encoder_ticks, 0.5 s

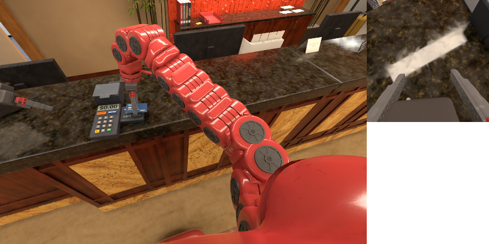R joints 19 36 -23 4 20 -38 -48, 663 34 1236, 2 13 -99, 99 -15 0, 54. L joints 65 32 -23 8 25 -34 -33, 720 385 1278, 45 -21 -86, -42 -91 0, 80. Torso joints 837. Camera 159 -20 1699, 60 -19 -77, -29 -96 0
2269,2453,1789,2095,2271,1621,1507,54,2791,2411,1790,2144,2337,1656,1673,80,837

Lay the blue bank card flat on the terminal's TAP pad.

2242,2449,1789,2084,2259,1639,1504,52,2792,2411,1789,2144,2336,1656,1673,80,838
